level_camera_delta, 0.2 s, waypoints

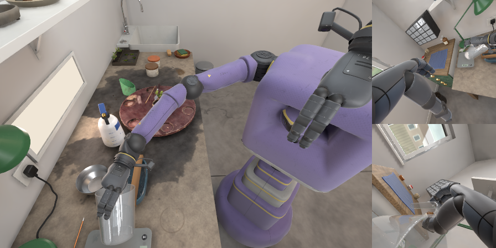R -207 524 192, -36 65 -66, 4 -70 -71, 39, tips 18 13 106, 26 67 106, 7 67 106. L 219 216 227, 1 100 0, 68 0 74, 83, tips 17 11 104, 26 -92 107, 7 -92 107. Camera 740, 1 71 71, 100 -1 0

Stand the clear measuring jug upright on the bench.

R500496492512500500485t505534490i500478493m500488497 L500500500
